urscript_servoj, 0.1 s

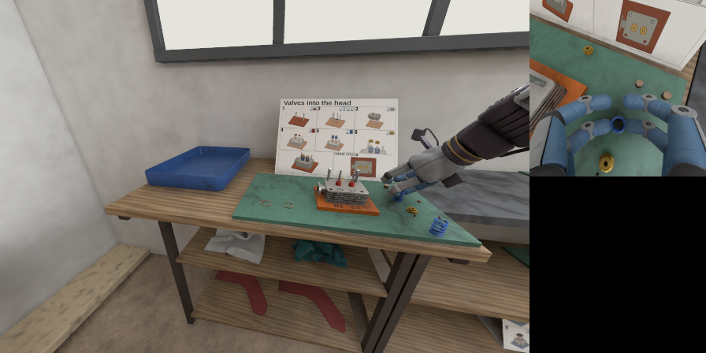R joints 20 -1 115 40 46 19, 798 -61 44, 54 29 -79, 47 -88 -1, 12, tips 19 -15 131, 18 14 131, -18 17 132, -18 -16 132. Torso joints 55. Base. Camera 314 207 261, 90 17 -40, 18 -98 0
servoj([0.3480, -0.0132, 2.0033, 0.6895, 0.8038, 0.3333])
rq_move(230)
set_thumb([0.019, -0.015, 0.131])
set_index([0.018, 0.014, 0.131])
set_middle([-0.018, 0.017, 0.132])
set_ring([-0.018, -0.016, 0.132])
set_torso([0.055])
set_base([0.000, 0.000, 0.0000])

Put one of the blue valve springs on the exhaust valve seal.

servoj([0.3394, -0.0312, 1.9701, 0.6583, 0.8384, 0.3847])
set_thumb([0.019, -0.014, 0.131])
set_middle([-0.018, 0.013, 0.130])
set_ring([-0.018, -0.013, 0.131])
